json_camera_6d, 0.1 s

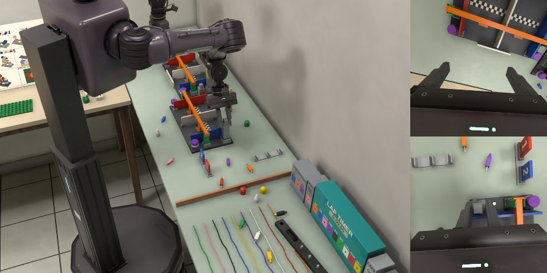R 80 -50 1748, 16 95 28, -94 23 -24, 24. L -206 -444 2080, 3 77 64, 51 54 -67, 110. Base. Camera 1963, -3 -77 -64
{"right": {"position": [0.080, -0.050, 1.748], "rotation": [0.288, 0.228, -0.930, -0.944, 0.228, -0.236], "gripper": 0.024}, "left": {"position": [-0.206, -0.444, 2.080], "rotation": [0.859, -0.347, 0.377, 0.511, 0.540, -0.669], "gripper": 0.110}, "base": [0.000, 0.000, 0.000]}

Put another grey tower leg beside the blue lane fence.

{"right": {"position": [0.080, -0.045, 1.752], "rotation": [0.287, 0.228, -0.930, -0.945, 0.229, -0.236], "gripper": 0.013}, "left": {"position": [-0.206, -0.444, 2.080], "rotation": [0.859, -0.347, 0.377, 0.511, 0.541, -0.668], "gripper": 0.110}, "base": [0.000, 0.000, 0.000]}
